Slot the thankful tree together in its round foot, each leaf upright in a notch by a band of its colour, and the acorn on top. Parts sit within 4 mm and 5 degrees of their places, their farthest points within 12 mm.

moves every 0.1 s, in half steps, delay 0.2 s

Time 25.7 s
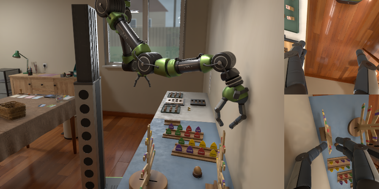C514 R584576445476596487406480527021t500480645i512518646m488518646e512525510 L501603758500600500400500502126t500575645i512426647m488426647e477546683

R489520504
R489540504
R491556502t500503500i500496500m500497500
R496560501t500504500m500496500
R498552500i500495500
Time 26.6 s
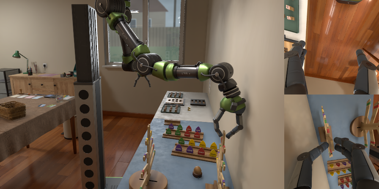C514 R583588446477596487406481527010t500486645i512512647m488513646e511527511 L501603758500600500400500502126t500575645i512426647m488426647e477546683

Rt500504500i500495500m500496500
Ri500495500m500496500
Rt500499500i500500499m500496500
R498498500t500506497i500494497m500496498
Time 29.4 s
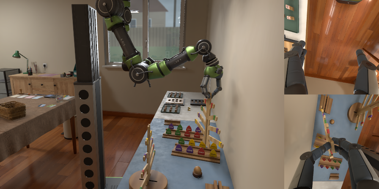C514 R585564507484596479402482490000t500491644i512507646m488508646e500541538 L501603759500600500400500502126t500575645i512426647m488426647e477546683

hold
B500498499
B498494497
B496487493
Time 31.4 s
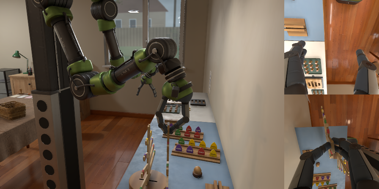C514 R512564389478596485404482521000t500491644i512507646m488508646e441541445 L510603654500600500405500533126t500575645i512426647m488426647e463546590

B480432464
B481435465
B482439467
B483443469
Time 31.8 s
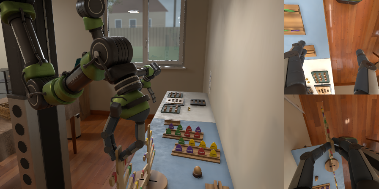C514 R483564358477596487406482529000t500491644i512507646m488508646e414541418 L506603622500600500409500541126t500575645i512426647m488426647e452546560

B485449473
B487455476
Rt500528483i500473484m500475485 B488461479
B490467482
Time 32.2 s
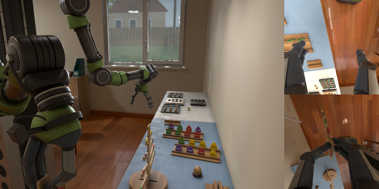C514 R455564333476596489409482537000t500491644i512507646m488508646e392541399 L499602594500600500413500549126t500575645i512426647m488426647e441546538

B493474486
B495481490
B497489494
hold
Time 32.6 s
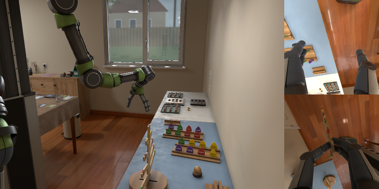C514 R436564319476596490411482542000t500491644i512507646m488508646e380541390 L494602578500600500415500553126t500575645i512426647m488426647e435546527

hold
hold
hold
hold
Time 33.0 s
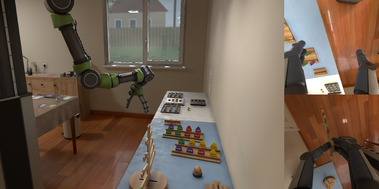C514 R436564319475596490411482542000t500491644i512507646m488508646e379541389 L495603577500600500415500553126t500575645i512426647m488426647e434546526

hold
hold
hold
hold
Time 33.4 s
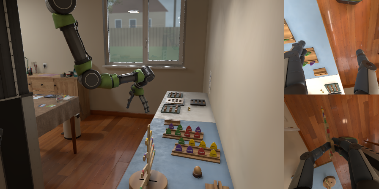C514 R435564319475596490411482542000t500491644i512507646m488508646e379541390 L494603577500600500415500553126t500575645i512426647m488426647e434546526

hold
R502494511
R508490520
R516484540500496500500
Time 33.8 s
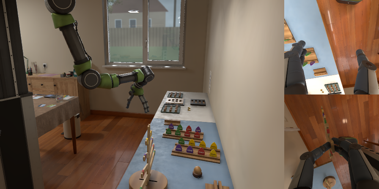C514 R436564319475596490411482542000t500491644i512507646m488508646e379541390 L495603577500600500415500553126t500575645i512426647m488426647e434546526

R525478561500492500500
R538470586500482500500
R550462607500472500500
R559458622500462500500
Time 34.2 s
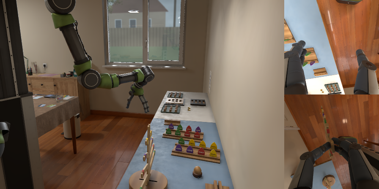C514 R439561327476596489410482539000t500491644i512507646m488508646e380542393 L494603577500600500415500553126t500575645i512426647m488426647e434546526

R564456629502456500500
R568456630502450498500
R572456627502448498500
R575456625502448498500t500527484m500474485
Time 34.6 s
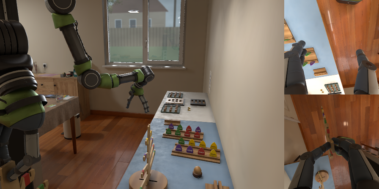C514 R449555346478596484404481519000t500491644i512507646m488508646e382543399 L495603577500600500415500553126t500575645i512426647m488426647e434546526

R577456624502448500500
R577456624502448500500
R579456622502448500500
R579454622500448498500
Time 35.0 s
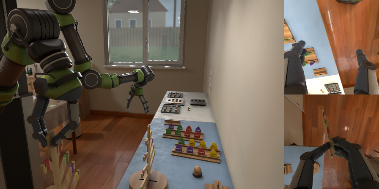C514 R461548365484596479402481491000t500491644i512507646m488507646e388541403 L495603577500600500415500553126t500575645i512426647m488426647e434546526

R579452622500448498500
R576450621500446498500
R574448621502446498500
R573448623502448498500
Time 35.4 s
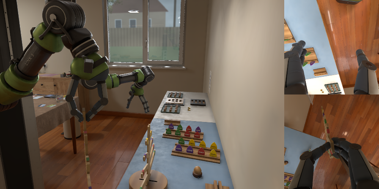C514 R472542382489596475407481468000t500491644i512507646m488507646e397538408 L495603577500600500415500553126t500575645i512426647m488426647e434546526

R571446622502448500500
R569446624502448500500
R564444625502448500500
R562444626502448498500
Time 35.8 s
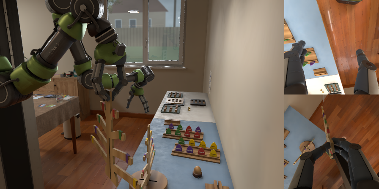C514 R486533403497596474422481440000t500491644i512507646m488507646e407532414 L495603577500600500415500553126t500575645i512426647m488426647e434546526

R560442626500448498500
R558442628500446498500
R556442627500446498500
R555442629502448498500
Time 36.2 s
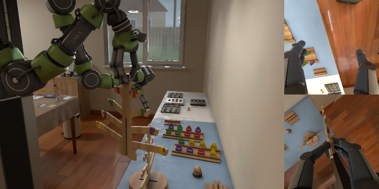C514 R496525423504596474441481421000t500491644i512507646m488507646e417524421 L495603577500600500415500553126t500575645i512426647m488426647e434546526

R553444629502450498500
R548446623502458500500
R544452616502466500500
R534460598502478498500
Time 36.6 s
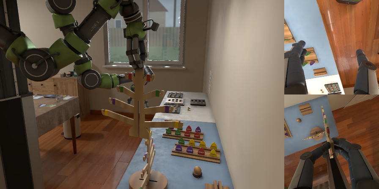C514 R505517443511597477465482408000t500491644i512507646m488507646e425514430 L495603577500600500415500553126t500575645i512426647m488426647e434546526

R525472579
R515488552500494498500
R508502528
R501510513
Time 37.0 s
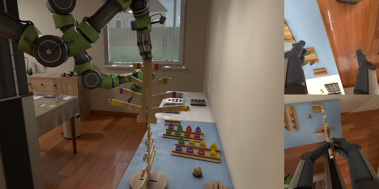C514 R510512456513597478474482405000t500491644i512507646m488507646e429506436 L495603578500600500415500553126t500575645i512426647m488426647e434546526

R497512503
R496510499
R496508499
Rm500474484
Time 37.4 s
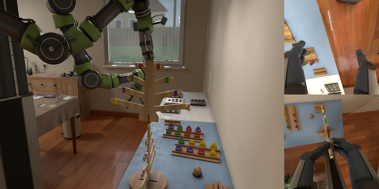C514 R511514458514597478474482405000t500491644i512507646m488507646e429506437 L495603577500600500415500553126t500575645i512426647m488426647e434546526

R496504499
hold
hold
hold
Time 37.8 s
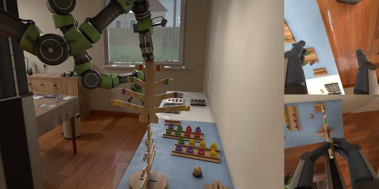C514 R511515458514597478474482405000t500491644i512507646m488507645e429507437 L495603577500600500415500553126t500575645i512426647m488426647e434546526

hold
hold
hold
R494496499
hold
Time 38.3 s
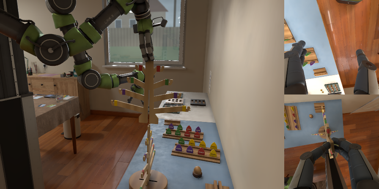C514 R511515458514597478474482405000t500491644i512507646m488507645e429507437 L495603577500600500415500553126t500575645i512426647m488426647e434546526

hold
R494498499
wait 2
R498502502
R499506506
R499508506498500500500
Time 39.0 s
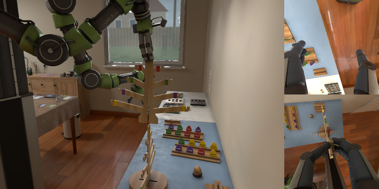C514 R511515458514597478474482405000t500491644i512507646m488507645e429507437 L495603577500600500415500553126t500575645i512426647m488426647e434546526

hold
R498502502
hold
hold
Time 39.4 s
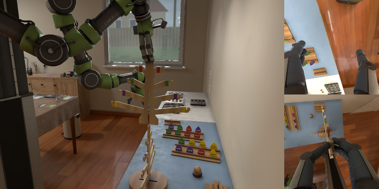C514 R511516459514596477474482405000t500491644i512507646m488507645e428507438 L495603577500600500415500553126t500575645i512426647m488426647e434546526

hold
R496500499
R498500500
R498502500
R498502500
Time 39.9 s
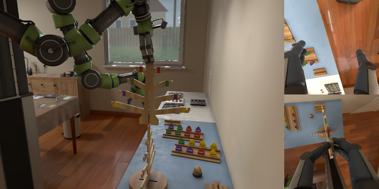C514 R511517459514596477474482405000t500491644i512507646m488507645e428507438 L495603577500600500415500553126t500575645i512426647m488426647e434546526

R496504499
R496506499
R494508499
R496510499
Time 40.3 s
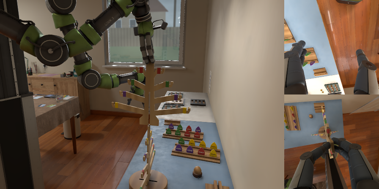C514 R511518459514596477474482405000t500491644i512507646m488507645e428507438 L495603577500600500415500553126t500575645i512426647m488426647e434546526

R494514499t500526485i500472483m500474483
R496518499500498500500
R496518499
R496516499
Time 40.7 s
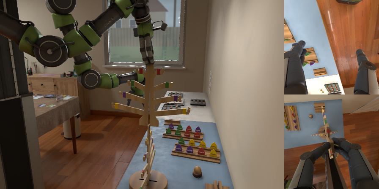C514 R511519459514596477474482405000t500491644i512507646m488507645e428508437 L494603577500600500415500553126t500575645i512426647m488426647e434546526

hold
hold
hold
hold
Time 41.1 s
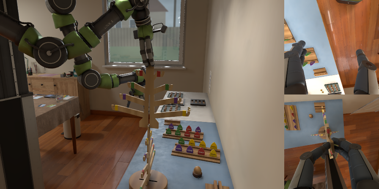C514 R511520459514596478475482405000t500491644i512507646m488507645e427509437 L495603577500600500415500553126t500575645i512426647m488426647e434546526

R496512499
R496522499
R494538499
R494548499
R494554499
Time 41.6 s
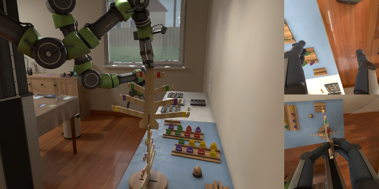C514 R511522459515596478475482405000t500491644i512507646m488507645e426510437 L495603577500600500415500553126t500575645i512426647m488426647e434546526

R494554499
R494548499
R494538499
R496528499
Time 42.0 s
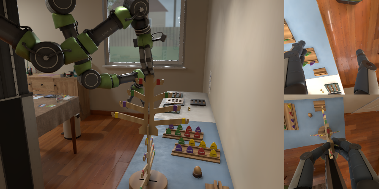C514 R511530459514596478475482405000t500491644i512507646m488507645e424513437 L495603577500600500415500553126t500575645i512426647m488426647e434546526

R496518499
R496512499
hold
hold
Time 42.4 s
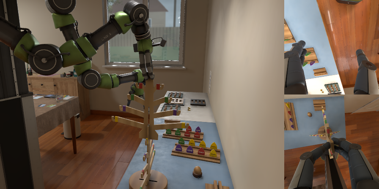C514 R511533459514596478475482405000t500491644i512507646m488507645e423515436 L495603577500600500415500553126t500575645i512426647m488426647e434546526

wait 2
R496512499
R494526499
R494550499502502498500
R492568498
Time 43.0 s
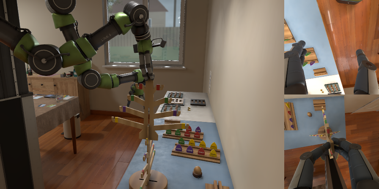C514 R511534459514596478475482405000t500491644i512507646m488507645e423515436 L495603577500600500415500553126t500575645i512426647m488426647e434546526

R492576498
R494574499
R494564499
R496550499
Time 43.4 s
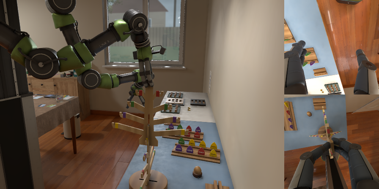C514 R511544459515596478474483405000t500491644i512507646m488507645e419519435 L494603577500600500415500553126t500575645i512426647m488426647e434546526

R496536499
hold
R496514499
hold
